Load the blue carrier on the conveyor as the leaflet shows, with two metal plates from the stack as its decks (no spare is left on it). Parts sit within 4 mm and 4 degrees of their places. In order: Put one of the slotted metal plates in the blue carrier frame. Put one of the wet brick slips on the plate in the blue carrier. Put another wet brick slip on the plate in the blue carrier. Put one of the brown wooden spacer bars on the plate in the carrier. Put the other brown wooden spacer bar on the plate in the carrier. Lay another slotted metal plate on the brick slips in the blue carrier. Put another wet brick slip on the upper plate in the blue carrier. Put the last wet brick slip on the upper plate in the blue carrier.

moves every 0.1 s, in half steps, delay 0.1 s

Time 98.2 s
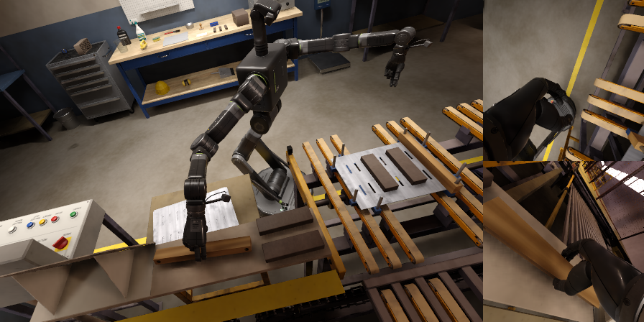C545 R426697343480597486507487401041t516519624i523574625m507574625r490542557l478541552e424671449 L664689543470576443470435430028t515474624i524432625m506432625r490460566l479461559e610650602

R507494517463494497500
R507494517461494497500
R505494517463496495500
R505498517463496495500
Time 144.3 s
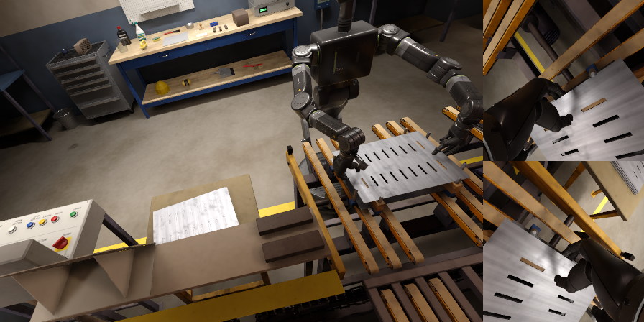C545 R579714422561577519422563495029t515526624i524570626m506568625r490540566l478539560e539664488 L670715437434575498427435480028t515475624i524432625m506431625r490460566l478461559e696663511

R479494500i499495499 L523496507
R468492498 L532492509
R461482497 L537480510
R470450499m500498500 L526448509
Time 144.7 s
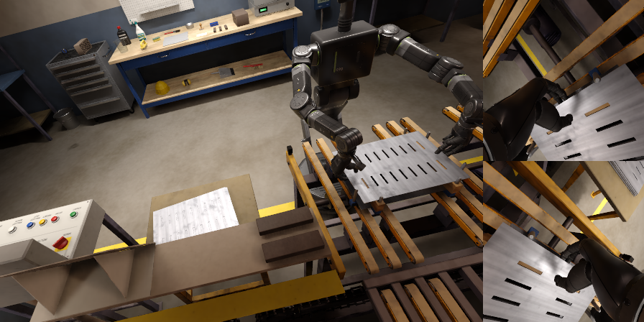C545 R575713421561577519423563495028t515526624i524567625m506569625r490540566l478539560e537664488 L675714437434575498427435480028t515475624i524432625m506431625r490460566l478461559e699662513

R486420502i500500499m500499500 L510416505
R497408503i500502500 L501402504e501452491
R497414503m500501500 L499408503e497450490
R499434503i500502501 L499430503
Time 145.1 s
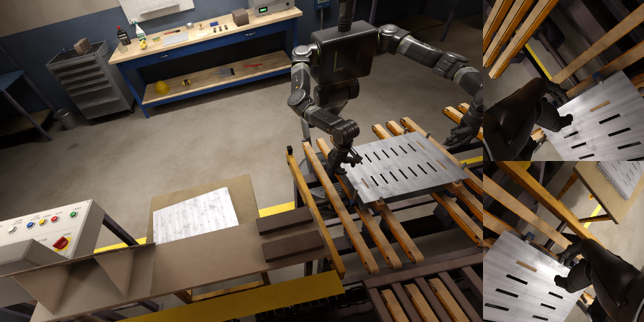C545 R572701421561577519422563495027t515526624i523566624m506568625r490540566l478539560e536659488 L678701438434575498427435480028t515475624i524432625m506431625r490460566l478461559e701656513

R501456502 L499454503
R501480504 L499478503
hold
R499498504 L499496503
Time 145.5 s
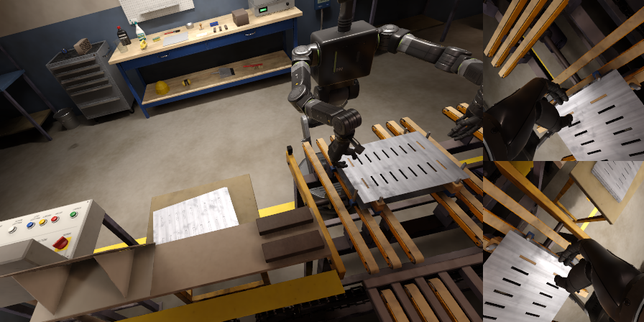C545 R572692421561577519422563495028t515526624i523568625m506569625r490540566l478539560e536654487 L678692438434575498427435480028t515475624i524432625m506431625r490460566l478461559e700651512

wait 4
R501498504
hold
hold
B499499502
